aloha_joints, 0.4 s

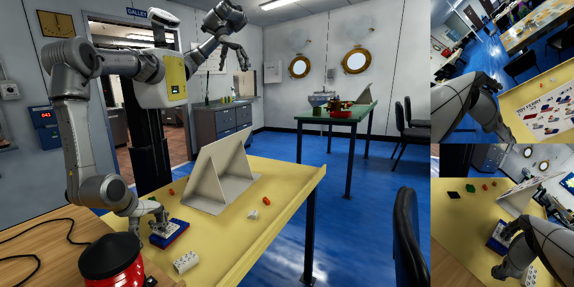R joints 38 89 -120 79 12 48 16, 294 -608 55, -1 0 -100, 24 97 0, 69, tips 12 11 134, 25 97 136, 7 96 135, -11 44 70. L joints 121 44 -81 115 -87 78 -94, 432 -42 542, -9 5 -99, -97 21 10, 104, tips 9 10 133, 25 -112 135, 6 -113 135, -11 -113 131. Torso joints 821. Base. Camera 683 -1054 477, -32 91 -27, 95 31 -8
[2.120, 0.769, -1.413, 1.999, -1.519, 1.368, -1.649, 1.00, 0.009, 0.010, 0.133, 0.025, -0.112, 0.135, 0.006, -0.113, 0.135, -0.011, -0.113, 0.131, 0.670, 1.557, -2.091, 1.380, 0.216, 0.834, 0.281, 0.67, 0.012, 0.011, 0.134, 0.025, 0.097, 0.136, 0.007, 0.096, 0.135, -0.011, 0.044, 0.070, 0.821, 0.000, 0.000, 0.000]

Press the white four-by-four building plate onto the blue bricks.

[2.119, 0.761, -1.415, 1.987, -1.519, 1.369, -1.654, 1.00, 0.009, 0.010, 0.133, 0.025, -0.112, 0.135, 0.006, -0.113, 0.135, -0.011, -0.113, 0.131, 0.629, 1.495, -2.077, 1.312, 0.254, 0.848, 0.259, 0.76, 0.011, 0.004, 0.134, 0.025, 0.099, 0.135, 0.007, 0.099, 0.136, -0.011, 0.044, 0.072, 0.821, 0.000, 0.000, 0.000]
